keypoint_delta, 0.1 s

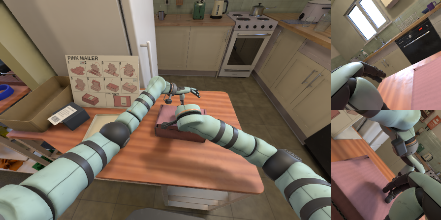R 57 446 360, 1 99 16, 4 -16 99, 63, tips 13 -9 103, 18 74 106, 4 59 104. L 123 450 488, 46 89 -3, -84 42 -35, 81, tips 12 10 103, 18 -89 104, 3 -89 105. Base. Head 9 38. Camera 1346, -2 73 69, 100 2 0

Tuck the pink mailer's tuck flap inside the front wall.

R501502502501496505500507473t499508502i500500500m500497501 L500500500500500500500501500t501501500i500500501m500500500 B500500500
